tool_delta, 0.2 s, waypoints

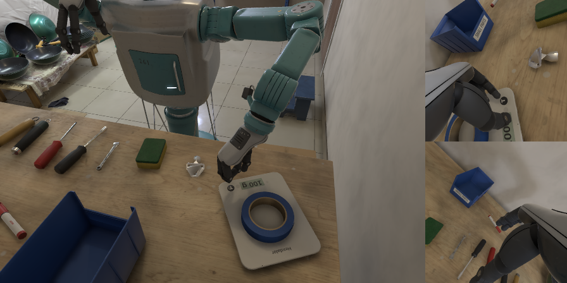R -302 228 626, 0 100 0, -28 0 -96, 96, tips 15 -12 123, 21 106 124, 4 106 125. L 45 477 409, 11 99 9, 79 -14 59, 19, tips 14 -23 124, 15 -70 125, 7 -43 74. Camera 1336, -2 67 74, 100 2 0

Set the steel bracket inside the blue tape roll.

R500500500 L524495487503498517501t500501500i499499499m500500500
